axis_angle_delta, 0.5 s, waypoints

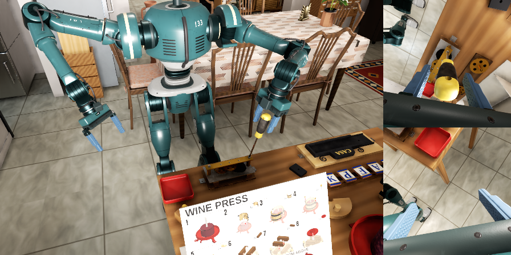R 339 -351 177, 36 37 -86, 71 -70 0, 110. L 493 192 239, -2 -21 -98, 96 28 -8, 60. Base. Camera 1154 -261 816, -76 21 -61, 28 96 -1

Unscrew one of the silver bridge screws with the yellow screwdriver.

right position: 0.0 0.0 0.0
left position: 0.1 -0.2 0.0; rotation: 0.90 -0.43 0.02 1.1; gripper: 4.2
base: 0.0 0.0 0.0
